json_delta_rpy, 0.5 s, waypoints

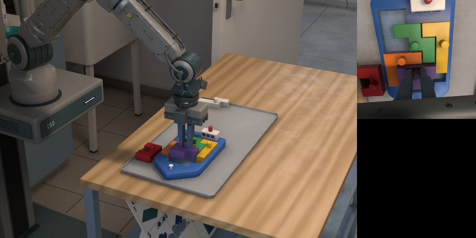R 618 -21 62, 1 0 -100, 100 5 1, 12. Base. Camera 1289 -1291 885, -43 78 -46, 88 48 0

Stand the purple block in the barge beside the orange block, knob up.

{"arm": {"position": {"x": 0.0, "y": 1.2, "z": -14.7}, "grip": 0.00}, "base": {"forward": -0.2, "left": 0.0, "turn_left": 0.0}}
